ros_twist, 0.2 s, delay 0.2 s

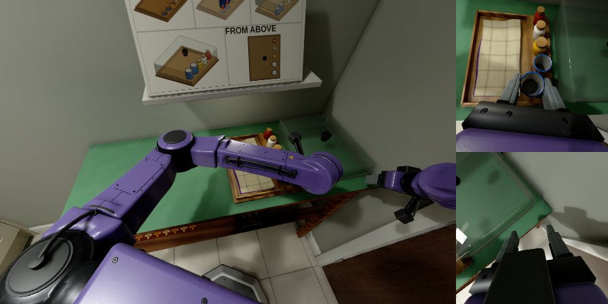R 550 -351 90, 54 0 -84, 0 -100 0, 60. L 502 -46 99, 57 23 -79, 36 -93 -1, 45. Base. Head 19 50. Camera 123 24 582, 61 21 -77, 33 -95 0

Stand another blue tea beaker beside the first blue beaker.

right_twist: {linear: {x: 0.000, y: 0.000, z: 0.000}, angular: {x: 0.00, y: 0.00, z: 0.00}}
right_gripper: {position: 0.060}
left_twist: {linear: {x: 0.002, y: -0.007, z: -0.008}, angular: {x: 0.00, y: 0.00, z: -0.04}}
left_gripper: {position: 0.036}
cmd_vel: {linear: {x: 0.000, y: 0.000}, angular: {z: 0.00}}
head: {pan: 0.00, tilt: 0.00}
